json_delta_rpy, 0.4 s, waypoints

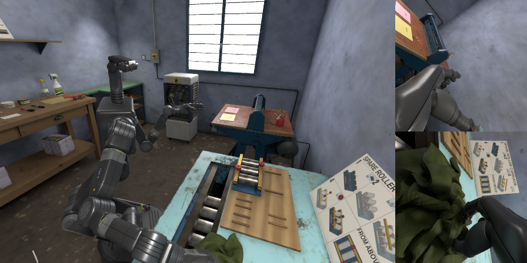R 240 -776 26, 24 -49 -84, 97 22 14, 38, tips 15 20 124, 24 73 126, 6 73 125, -10 40 66, -21 40 59. L 521 143 260, 65 -75 10, -76 -65 4, 96, tips 15 12 123, 21 -106 124, 4 -106 125, -13 -107 122, -28 -104 102. Base. Camera 100 -1043 651, 30 86 -42, 95 -32 3

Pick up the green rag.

{"right": {"position": {"x": 0.0, "y": -0.1, "z": 0.0}, "grip": 0.23, "thumb": {"thumb_x": 0.1, "thumb_y": 7.3, "thumb_z": 0.0}, "index": {"index_x": 0.0, "index_y": -10.5, "index_z": 0.0}, "middle": {"middle_x": 0.0, "middle_y": -8.8, "middle_z": 0.0}, "ring": {"ring_x": 0.0, "ring_y": 0.0, "ring_z": 0.1}, "little": {"little_x": 0.3, "little_y": 0.0, "little_z": 0.0}}, "left": {"position": {"x": -0.1, "y": -0.3, "z": 0.0}, "rotation": {"roll": -0.1, "pitch": 0.1, "yaw": 0.0}}, "base": {"forward": 0.1, "left": 0.1, "turn_left": 0.0}}
